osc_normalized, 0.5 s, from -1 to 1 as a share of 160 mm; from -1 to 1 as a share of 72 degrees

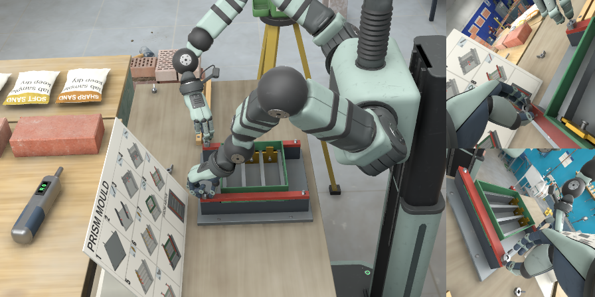R 455 -96 107, 1 0 -100, -34 94 0, 23, tips 13 21 105, 20 57 105, 5 57 105, -8 33 55. L 451 111 79, 1 -2 -100, -96 28 -1, 15, tips 13 -23 104, 20 -51 106, 5 -51 105, -8 -34 56. Base. Camera 346 1166 1065, 4 -78 -63, -100 -1 -5

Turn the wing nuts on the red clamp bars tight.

[-0.003, 0.013, -0.125, -0.003, 0.000, 0.326, 0.53, -0.002, 0.033, -0.010, 0.000, -0.017, -0.004, -0.003, -0.007, -0.002, 0.000, 0.000, 0.000, 0.000, 0.019, -0.005, 0.009, -0.004, -0.455, 1.00, 0.019, -0.192, -0.077, -0.019, 0.085, -0.040, -0.006, 0.073, -0.041, -0.005, -0.001, -0.011, 0.000, 0.000, 0.000]
